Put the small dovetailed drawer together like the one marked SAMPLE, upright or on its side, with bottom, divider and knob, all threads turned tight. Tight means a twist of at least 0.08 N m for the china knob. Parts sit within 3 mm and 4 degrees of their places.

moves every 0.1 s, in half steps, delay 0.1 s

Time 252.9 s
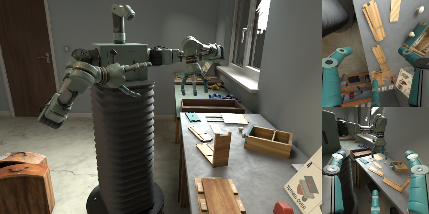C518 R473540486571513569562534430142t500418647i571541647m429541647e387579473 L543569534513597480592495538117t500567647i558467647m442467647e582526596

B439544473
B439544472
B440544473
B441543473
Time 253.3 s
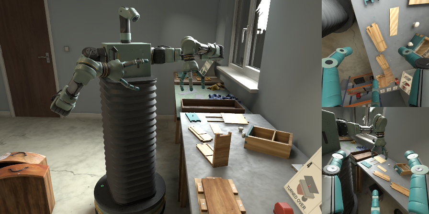C518 R470540516576513563556534425142t500418647i571541647m429541647e383579510 L543569558511597479595495531117t500567647i558467647m442467647e587526616

B442541474
B444540475
B446539476
B448537477
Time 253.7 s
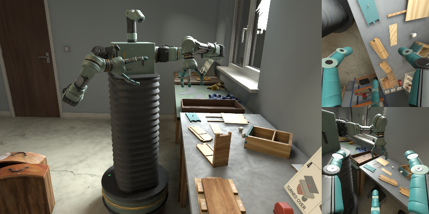C518 R469540540580513558551534421142t500418647i571541647m429541647e381579536 L545569577510597479597495524117t500567647i558467647m442467647e592526630

B450535478
B454533479
B457531481
B460528483
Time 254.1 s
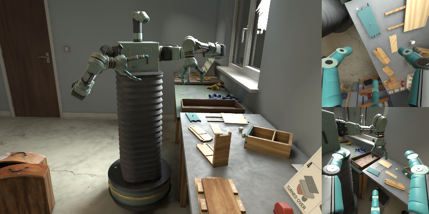C518 R469540564584513552546534418142t500418647i571541647m429541647e382579565 L547569595509597478598495518117t500567647i558467647m442467647e598526645

B464526484
B468523485
B472520487
B476516490
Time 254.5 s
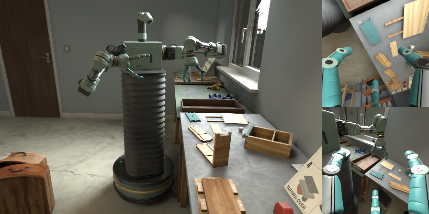C518 R471540581586513548542534416142t500418647i571541647m429541647e383579587 L550569608507597478599495513117t500567647i558467647m442467647e603526657

B481514492
B485511493
B489507495
B494503497
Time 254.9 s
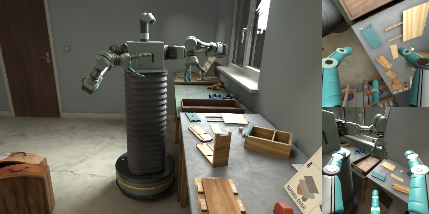C518 R472540590588513546540534415142t500418647i571541647m429541647e385579601 L552569616507597477599495511117t500567647i558467647m442467647e606526664

hold
hold
hold
hold
